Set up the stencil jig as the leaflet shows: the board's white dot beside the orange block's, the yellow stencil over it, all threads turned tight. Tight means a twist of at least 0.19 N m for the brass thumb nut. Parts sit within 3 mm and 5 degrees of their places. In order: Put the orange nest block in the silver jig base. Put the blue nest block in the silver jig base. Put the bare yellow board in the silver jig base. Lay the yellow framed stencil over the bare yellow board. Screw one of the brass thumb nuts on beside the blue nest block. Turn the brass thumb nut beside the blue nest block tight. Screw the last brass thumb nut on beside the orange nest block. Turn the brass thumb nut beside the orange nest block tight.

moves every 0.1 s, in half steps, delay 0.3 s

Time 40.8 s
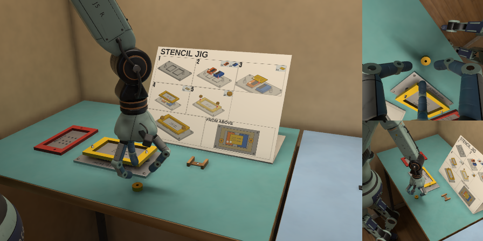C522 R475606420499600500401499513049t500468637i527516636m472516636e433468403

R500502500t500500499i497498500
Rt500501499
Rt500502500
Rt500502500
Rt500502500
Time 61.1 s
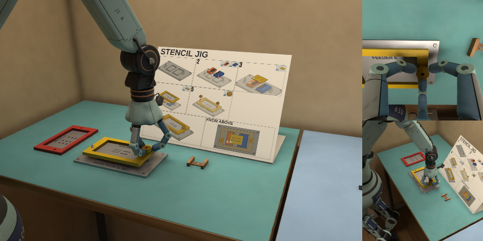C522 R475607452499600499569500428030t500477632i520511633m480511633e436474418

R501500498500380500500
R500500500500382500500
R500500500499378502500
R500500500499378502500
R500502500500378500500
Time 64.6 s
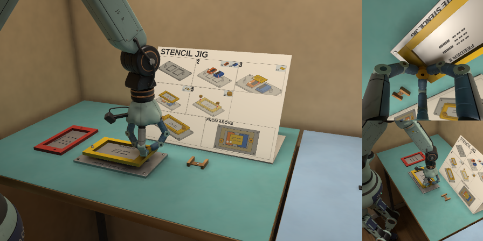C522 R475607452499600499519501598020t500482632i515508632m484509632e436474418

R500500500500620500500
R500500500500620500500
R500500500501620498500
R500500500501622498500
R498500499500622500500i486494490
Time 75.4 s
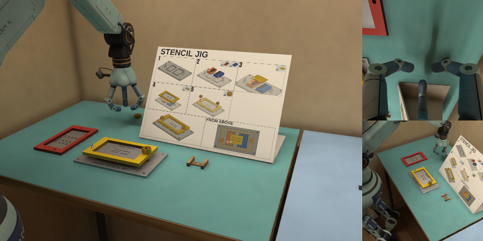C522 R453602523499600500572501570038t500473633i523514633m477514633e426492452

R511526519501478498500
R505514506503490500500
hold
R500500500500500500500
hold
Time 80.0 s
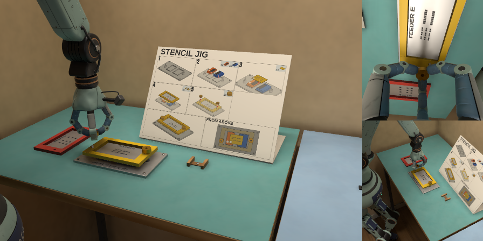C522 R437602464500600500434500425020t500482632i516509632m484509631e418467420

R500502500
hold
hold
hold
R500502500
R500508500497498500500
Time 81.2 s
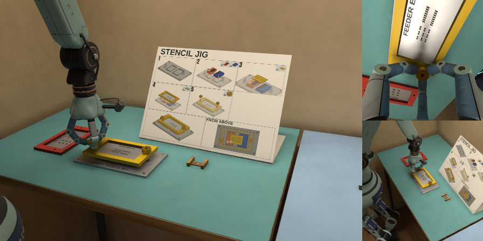C522 R436607461499600499444499417020t500482631i516509632m484509631e420468422

R500500500
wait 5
R500502500500550500500t500507496i488495493m511495494
R500502500499600502500i487494492m512494493
R500502500499618502500t500508496
R500502500500620500500
R500502500500620500500
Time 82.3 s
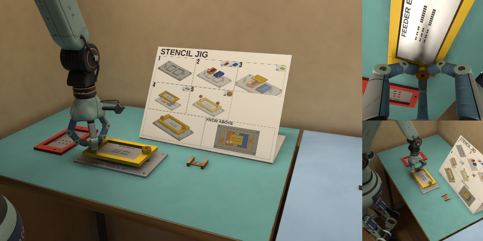C522 R436607461499600499433499425020t500482631i516509632m485509632e420468422

R500502500500620500500
R500502500500618500500
R500502500500618500500
R500502497500620500500
R498502499500620500500
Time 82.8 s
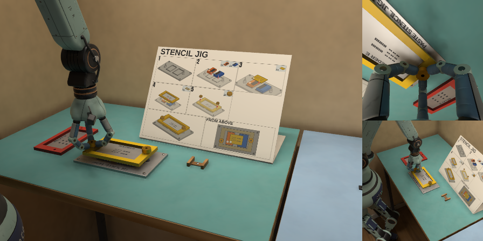C522 R436607461499600500404499527019t500483631i515509632m485509631e421469422

R498502499500622500500
R498502499500618500500
R498502499500618500500
R498502499502620501500
R498502499502620501500
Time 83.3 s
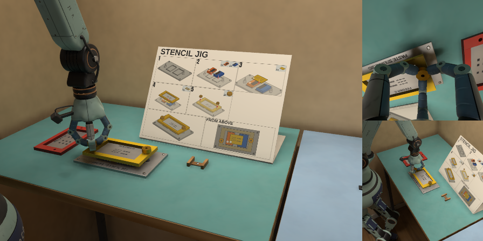C522 R436607461500600500482500598019t500483631i515509632m485509631e420468422

R498502499499618502500
R498502499499620502500
R500502500500622500500
R498502499500620500500
R498502499500618500500
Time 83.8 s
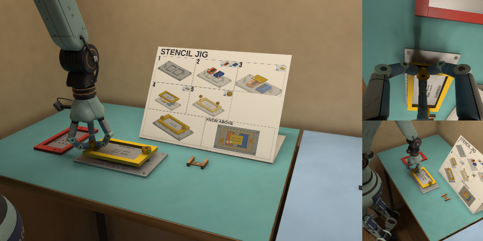C522 R436608461500600500580500560019t500483631i515509632m485509631e420468422

R500502500500618500500
R500502500500620500500
R500502500502620501500
R500502500502622501500t500505497i490496494m509496494
R500502500500622500500t500502499i496498498m503498498
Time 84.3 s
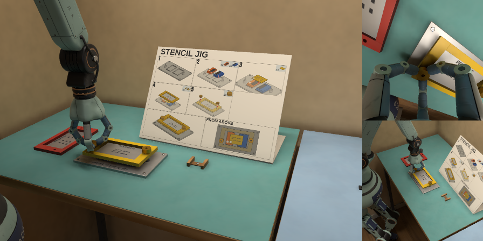C522 R436608461500600499589500454019t500483631i516509632m485509631e420468422

R500502500500604500500t500499500i501500500m499500500
R500498500500520500500t500497500i502502500m498501500
R500496500500430500500t500496500i503502500m497502500
R500496500500388500500
R500498500500378500500t500499500
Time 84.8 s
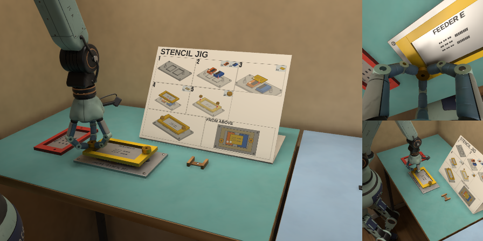C522 R436608461500600500502500400021t500482631i517509632m484509632e420468422

R500500500500380500500
R500500500500380500500t500499501m499500501
R500500500500380500500
R500500500500378500500i501501501m499500501
R500500500500380500500
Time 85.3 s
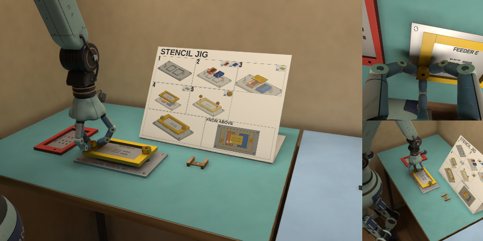C522 R436607461500600499579500439028t500478631i519511632m481511632e420468422

R500500500500380500500
R500500500500378500500m499500500
R500500500500378500500
R500500500500380500500
R500500500500380500500
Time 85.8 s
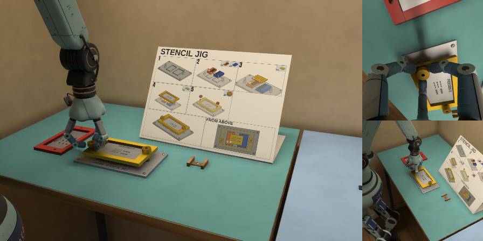C522 R436607461499600499584501554030t500477632i520512633m481511633e420468422

R500500500501382498500
R500500500501380498500
R500500500500380500500
R500500500498380499500
R500500500498378499500
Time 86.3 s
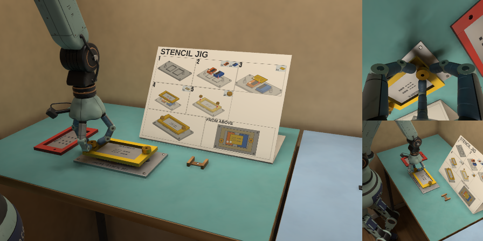C522 R436607461500600500487500599030t500477632i520512633m480511633e420468422

R500500500500378500500
R500500500500382500500
R500500500500380500500
R500500500500380500500
R500500500500378500500t500505501i495497500m505498500
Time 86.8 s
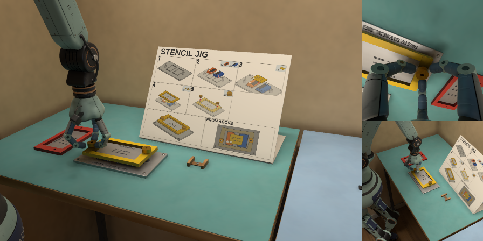C522 R436607461499600499409500543030t500477632i520512633m480511633e420468422

R500500500501378498500
R500500500501388498500t500504500i495497500m505498500
R500500500500430500500t500498500i495497500m504497500
Rt500501498i497498498m503498498
Rt500506496i493495494m508496494
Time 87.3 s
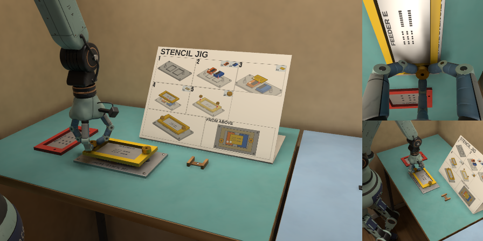C522 R436607461500600499423499436024t500480633i517510633m483510633e420468422

Rt500510494i488492490m512494491
R500500500500508500500
R500498500500550500500t500505497i492494494m508495494
R500498500500594500500m508495495
R500498500500616500500t500506497i491494494m508494494
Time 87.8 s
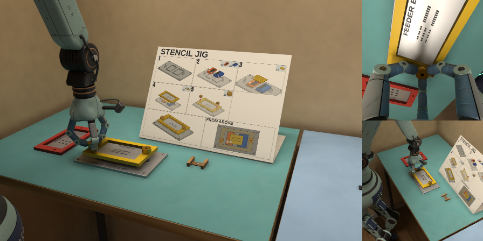C522 R436607461500600499446499416020t500482632i515510632m485509632e420468422

R500498500500622500500t500507496i490494493m510494493
R501498498500622500500t500508495i488493492m511493492
R501498498500618500500t500509495
R501498498500620503500
R501498498500620503500m512493492
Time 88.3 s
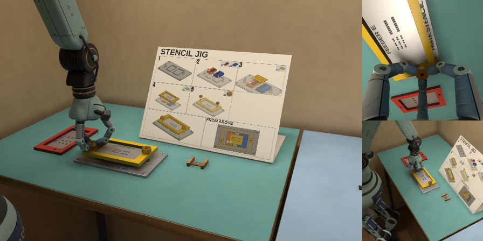C522 R436607461500600499402500481019t500481632i514509632m485509632e420468422

R501498498500622500500
R498498499500620500500
R498498499500622500500
R500498497500622500500
R498498499500620500500
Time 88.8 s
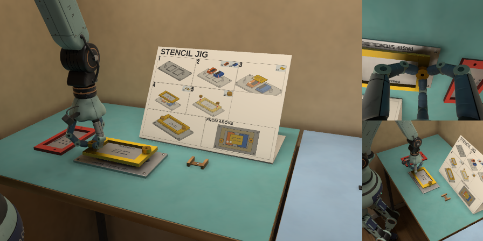C522 R436607461500600499439500580019t500482632i514510632m485509632e420468422

R498498499502620501500
R498500499502620501500
R498500499500620500500
R498498499499620502500
R498498499500620500500
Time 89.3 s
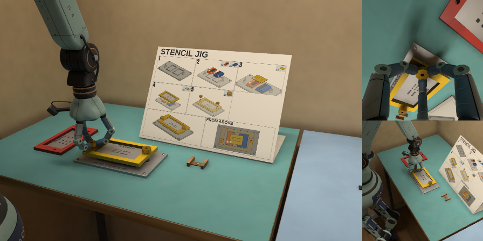C522 R436607461500600500546501589019t500482632i514510632m485509632e420468422

R498500499500622500500
R497498500500622500500
R497498500500620500500
R497500500500622500500
R497500500500620500500
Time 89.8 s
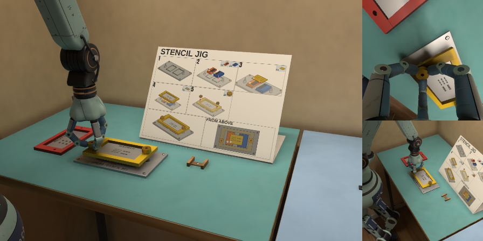C522 R436607461500600499600500497019t500482632i514510632m485509632e420468422

R499498502500620500500t500506496i491494494m509494494
R499498502500620500500t500502499i497498498m503498498
R499500502500604500500t500499500i501500500m499500500
R500498500500520500500t500497500i502501500m497501500
R500498500501432498500t500495500i503502500m496502500
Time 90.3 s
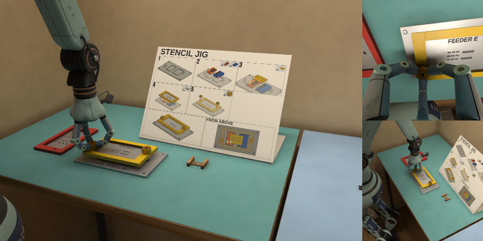C522 R436607461499600499531499405019t500482632i514510633m485509632e420468422

R500498500501388498500
R500500500500380500500t500498500
R500500500500380500500i502501500
R500500500500378500500i502500500m499500500
R500500500500380500500
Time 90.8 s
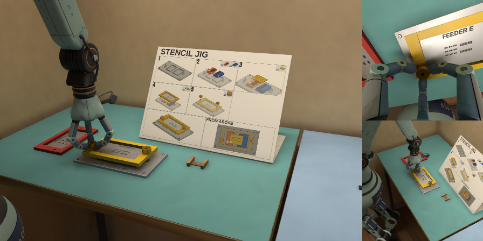C522 R436607461500600500545500411028t500477632i518512633m481511632e420468422

R500500500500380500500
R500500500500380500500
R500500500501380498500
R500500500501380498500i500499500
R500500500498380499500
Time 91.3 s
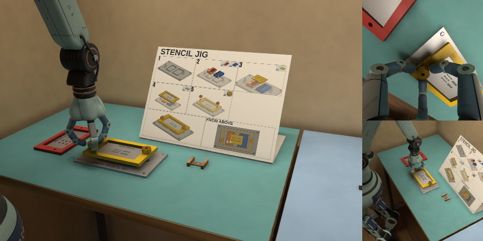C522 R436607461499600500600501502031t500477632i520512633m480512633e420468422

R500500500498382499500
R500500500500378500500
R500500500500378500500
R500500500500380500500
R500500500500380500500
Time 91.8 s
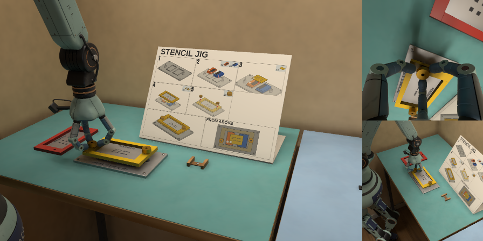C522 R436607461500600499543501590030t500477632i520512633m480512633e420468422

R500500500500378500500
R500500500500378500500
R500500500500378500500
R500500500501380498500
R500500500501382498500
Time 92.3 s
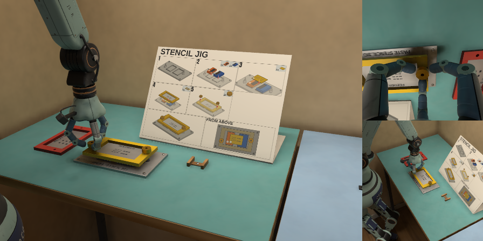C522 R436607461499600500437500578030t500477632i520511633m480512633e420468422

R500500500500380497500
R500500500498378499500t500505501i495497500m504498500
R500500500500378500500
R500500500500390500500t500504500i495497499m504497500
R500500500500430500500t500498500m504497500
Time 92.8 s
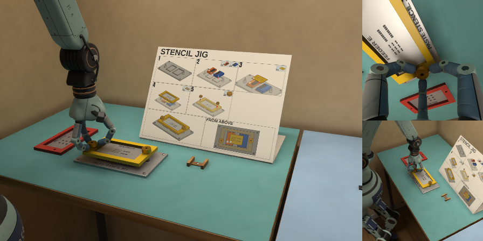C522 R436607461500600500403500477030t500477632i520511633m480512633e420468422

Rt500501498i497497497m503499498
R500500500500496500500t500506496i492494494m507497495
Rt500510494i487492491m512494491
R502500501500508500500i487492490m512493491
R502498501500550500500
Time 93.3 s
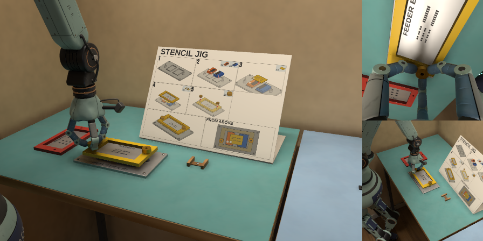C522 R436607461499600499446499416022t500479633i516510633m484509633e420468422

R500498500500596500500t500507496i488492492m510494493
R500498500500616500500t500508496i487492491m512493492
R500500500500620500500
R502500501500622500500t500508495
R500500500500620500500
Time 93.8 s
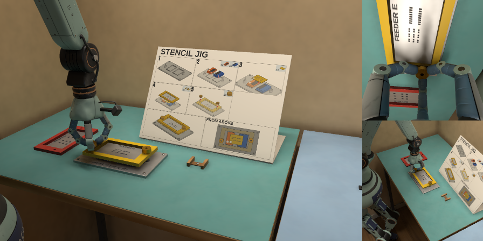C522 R436607461500600499420499440020t500481632i515509632m485509632e420468422

R501500498500620500500
R501500498500620500500
R501500498500620500500
R501500498502622501500
R500500497502620501500
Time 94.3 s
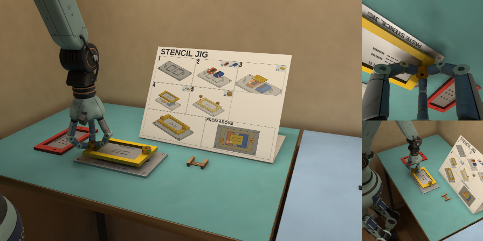C522 R436607461500600499417500555020t500482632i515509632m485509632e420468422

R500500497500622500500
R500500497499620502500
R500500497499622502500i486493490
R498500499500622500500
R497500498500620500500
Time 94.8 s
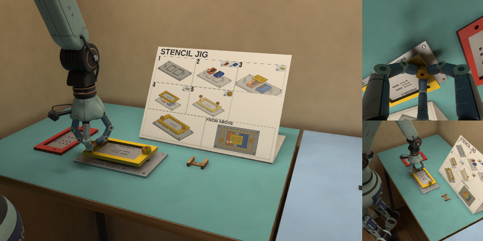C522 R436607461500600500502500600020t500482632i515509632m485509632e420468422

R497500498500620500500
R498500499499620502500
R498500499499620502500
R498500499500622500500
R497500500500622500500
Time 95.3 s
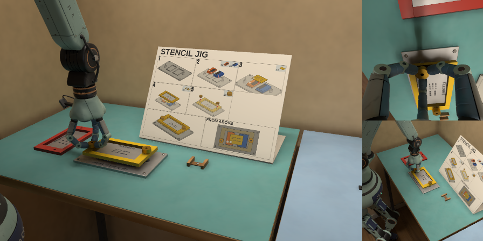C522 R436607461500600500591500541020t500482632i515510632m485509632e420468422

R497500500500622500500
R497500500500620500500
R497500500500620500500t500506497i489495493m509494494
R497500500500620500500t500502499i496498498m503498498
R499500502500602500500t500499500i501500500m499500500
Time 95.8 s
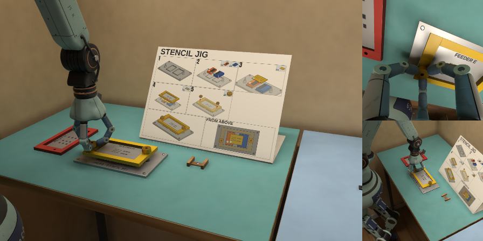C522 R436607461499600499576500435020t500482632i515510632m485509632e420468422

R499500502500520500500t500497500i503502500m497502500
R500498500500432500500t500496500i503502500m496502500
R500500500500388500500
R500500500500380500500
R500500500500378500500i502500500
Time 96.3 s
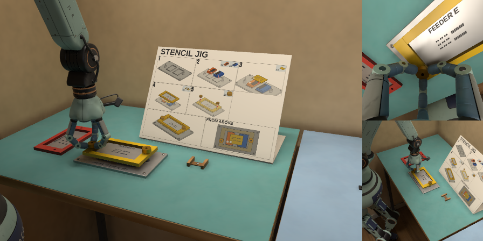C522 R436607461499600499505499400023t500480632i516511633m484510632e420468422

R500500500500380500500m499500500
R500500500500380500500
R500500500500380500500
R500500500500380500500
R500500500500380500500t500500501
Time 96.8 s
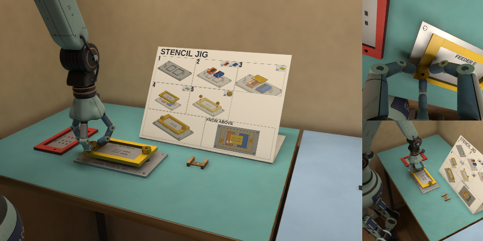C522 R436607461500600499591500458030t500477632i519512633m481512632e420468422

R500500500500380500500
R500500500500380500500
R500500500500380500500
R500500500500382500500
R500500500500382500500
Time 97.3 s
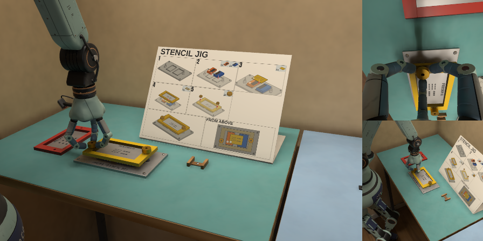C522 R436607461500600499569501572030t500477633i520512633m480512632e420468422

R500500500500380500500
R500500500500380500500
R500500500500378500500
R500500500501380498500
R500500500501378498500
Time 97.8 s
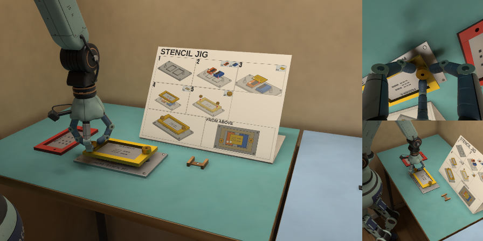C522 R436607461499600500477500597030t500477633i520512633m480512632e420468422

R500500500498380499500
R500500500498380499500
R500500500500380500500
R500500500500380500500t500505500i496497500m504498501
R500500500500380500500
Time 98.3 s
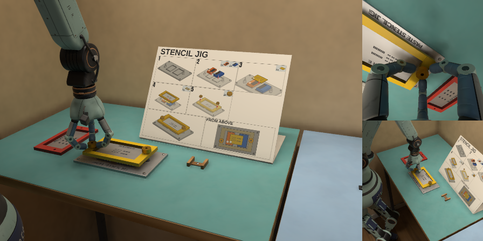C522 R436607461499600499402500521030t500477633i520512633m480512632e420468422

R500500500500388500500t500505500i495497500m504497500
R500500500500430500500t500499500i495497500m505497500
R500500500501474498500t500500499i499499499m501499499
Rt500504497i495496496m506497496
Rt500509495i490493492m510495492
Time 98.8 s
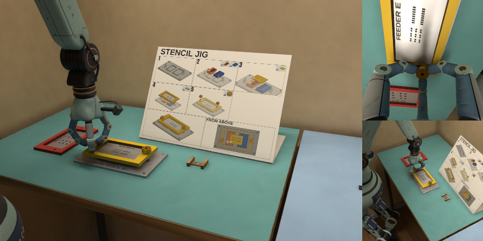C522 R436607461499600499437499423023t500481633i517510633m483510633e420468422

R500500500499508502500t500511494i487491490m514493490
R500500500499550502500t500508495i489492492m511494492
R500500500500594500500t500506496i491494494m508495494
R500500500500616500500i490494493m509494494
R500500500500620500500t500507496i489493492m510493493
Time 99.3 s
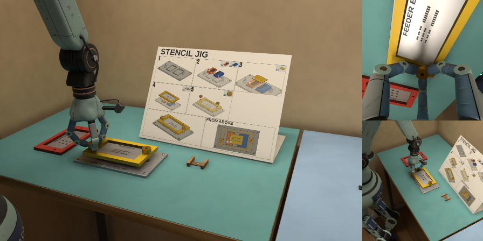C522 R436607461500600499444499417020t500482632i515509632m485509632e420468422

R500500500500620500500t500509495i487493491m511492492
R501498498500620500500
R501500498500622500500
R500500500500620500500i487492491m512491491
R500500500500620500500
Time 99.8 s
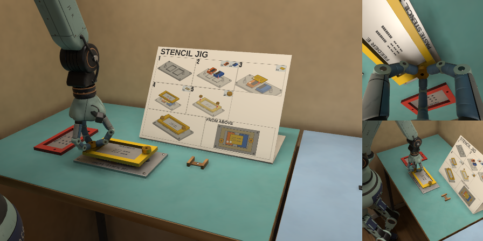C522 R436607461500600499400500502020t500482632i516509632m485509632e420468422

R500500497500618500500
R500500497502620501500
R500500497502620501500
R498500499499622502500
R498500499499620502500
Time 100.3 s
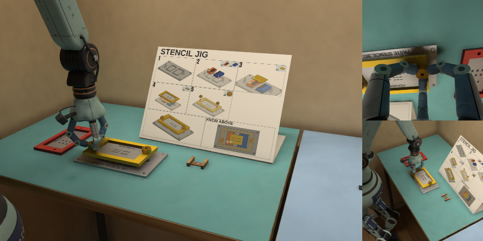C522 R436607461500600499459501591020t500482632i515509632m485509632e420468422

R498500499500618500500
R498500499500620500500
R498500499500620500500
R498500499500620500500
R498500499502620501500
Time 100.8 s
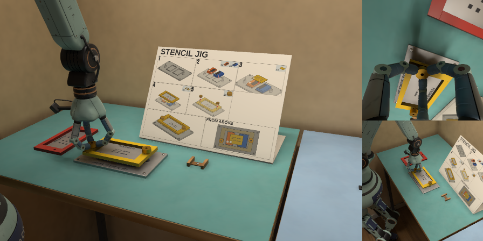C522 R436607461500600499564501577020t500482632i515509632m485509632e420468422

R498500499502620501500
R497500500500620500500
R497500500500620500500
R497500500500620500500
R497500500500622500500t500507496i490494493m509493493
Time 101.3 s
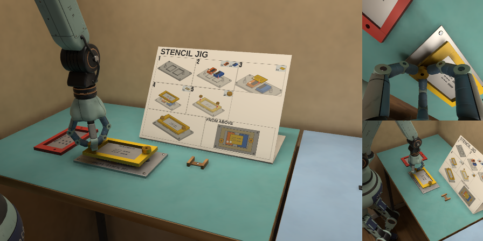C522 R436607461499600500597501476020t500482632i515509632m485509632e420468422

R499500502500622500500t500502499i496498498m503497498
R499500502500606500500t500499500i501501500m499500500
R499500502500520500500t500497500i503502500m497502500
R500500500500430500500t500495500i504502500m496502500
R500500500500388500500
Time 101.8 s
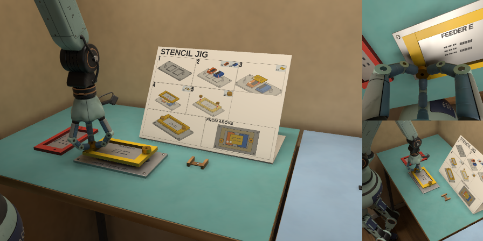C522 R436607461500600499511499401020t500481632i516509633m485509632e420468422

R500500500500380500500t500498500m497501500
R500500500500380500500
R500500500500380500500
R500500500500380500500
R500500500500380500500
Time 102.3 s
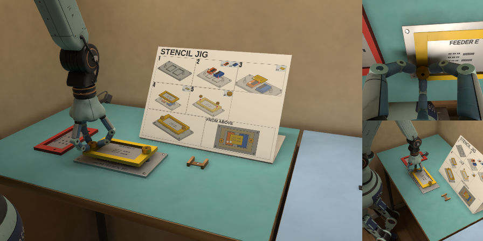C522 R436607461500600499564500423030t500477632i520511633m481512633e420468422

R500500500500380500500
R500500500500380500500
R500500500500380500500
R500500500500380500500
R500500500500378500500
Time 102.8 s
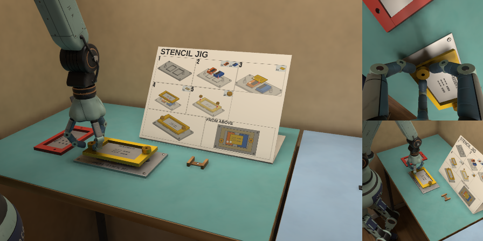C522 R436607461500600499597501524031t500476632i520512633m480512632e420468422

R500500500500380500500
R500500500500380500500
R500500500500382500500
R500500500501380498500
R500500500501380498500
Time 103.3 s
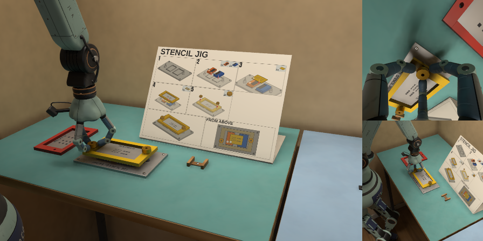C522 R436607461499600500520501598031t500476632i520512633m480512632e420468422

R500500500498380499500
R500500500498378499500
R500500500500380500500
R500500500500380500500
R500500500500380500500
